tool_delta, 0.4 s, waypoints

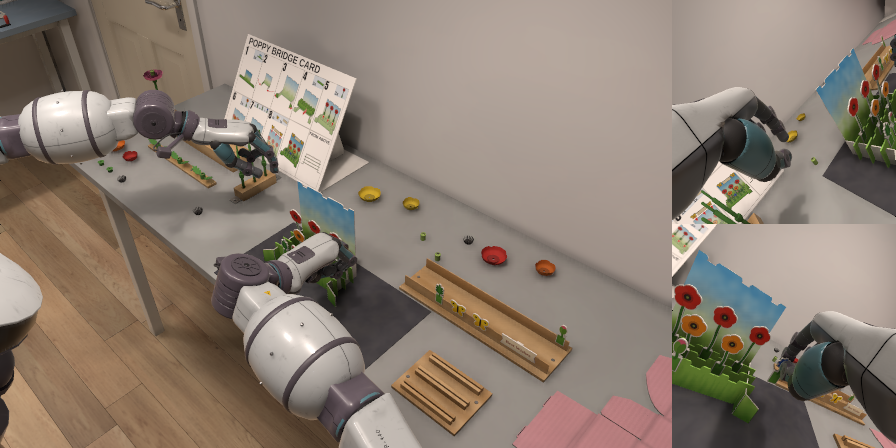R -33 827 836, 39 86 32, 68 -51 53, 0, tips 28 76 140, 30 89 155, 9 55 93. L -212 771 1121, 37 93 7, -91 38 -16, 0, tips 24 -60 149, 30 -96 155, 8 -54 93. Base. Camera 922, -3 64 77, 100 4 0

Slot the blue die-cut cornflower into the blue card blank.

R584461484499500499501t500504497i500495499m500500500 L500500500500500499500t500500500i500501500m500500500 B500500500
